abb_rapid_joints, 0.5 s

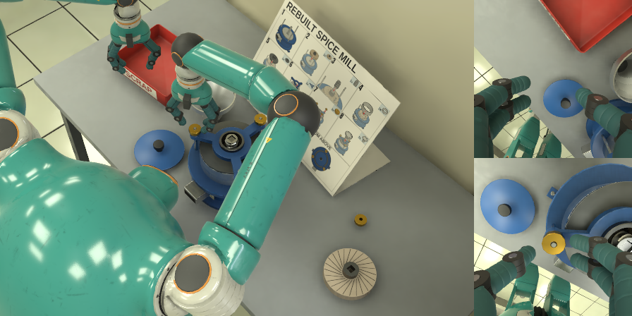R joints 116 22 -89 85 109 -76 150, 397 99 190, 0 0 -100, 41 -91 0, 37, tips 0 -28 145, 12 26 146, -12 27 146. L joints 115 82 -108 106 -72 74 -8, 441 318 203, 0 1 -100, 66 -75 -1, 48, tips 0 33 146, 12 -32 146, -12 -32 146. Torso joints 479. Base. Camera -293 -529 1382, 46 34 -82, 60 -80 1
T_ROB_R: MoveAbsJ [115.8,21.6,-89.3,85.5,108.7,-76.4,150.1], vmax, fine, tool0;
T_ROB_R: g_MoveTo 36.7;
T_ROB_R: Set_thumb [0.0,-27.6,145.4];
T_ROB_R: Set_index [11.5,25.8,146.3];
T_ROB_R: Set_middle [-11.5,26.6,146.2];
T_ROB_L: MoveAbsJ [114.7,81.6,-107.9,106.5,-72.0,73.8,-8.0], vmax, fine, tool0;
T_ROB_L: g_MoveTo 48.3;
T_ROB_L: Set_thumb [0.0,33.4,145.5];
T_ROB_L: Set_index [11.5,-31.9,146.5];
T_ROB_L: Set_middle [-11.5,-31.9,146.2];
Set_torso [479.0];
Set_base [0.0,0.0,0.0];

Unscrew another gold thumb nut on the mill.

T_ROB_R: MoveAbsJ [114.1,20.6,-90.3,85.3,107.0,-74.9,150.4], vmax, fine, tool0;
T_ROB_R: g_MoveTo 37.3;
T_ROB_R: Set_thumb [0.0,-27.7,145.4];
T_ROB_R: Set_index [11.5,25.6,146.2];
T_ROB_R: Set_middle [-11.5,27.1,146.2];
T_ROB_L: g_MoveTo 48.8;
T_ROB_L: Set_thumb [0.0,33.9,145.6];
T_ROB_L: Set_index [11.5,-32.3,146.6];
T_ROB_L: Set_middle [-11.5,-32.3,146.2];
Set_base [-0.1,0.1,0.0];
